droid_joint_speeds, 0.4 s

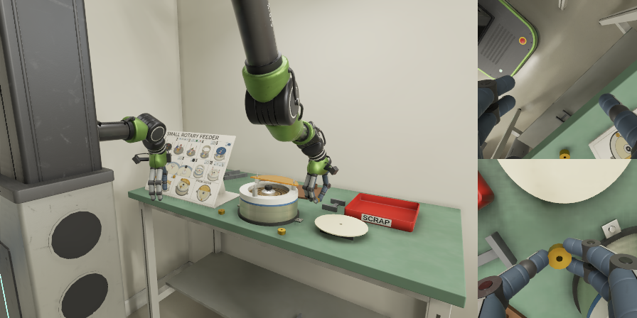R joints -10 28 50 -27 -49 -134, 662 -158 67, -5 1 -100, -91 41 5, 14, tips 0 -16 145, 12 14 146, -12 15 146. L joints 3 -29 118 -25 -56 -139, 329 274 102, 0 0 -100, 81 59 0, 88, tips 0 53 146, 12 -52 147, -12 -52 147. Torso joints 826. Base. Camera -274 -501 409, 79 58 -20, 59 -81 -1

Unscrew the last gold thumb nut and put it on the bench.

[0.00, 0.24, -0.70, -0.27, 0.40, 0.36, 1.00, 0.000, 0.000, 0.000, 0.000, 0.000, 0.000, 0.000, 0.000, 0.000, 0.00, 0.00, 0.00, 0.00, 0.00, 0.00, 0.30, 0.000, 0.000, 0.000, 0.000, 0.000, 0.000, 0.000, 0.000, 0.000, 0.000, 0.000, 0.000, 0.000]
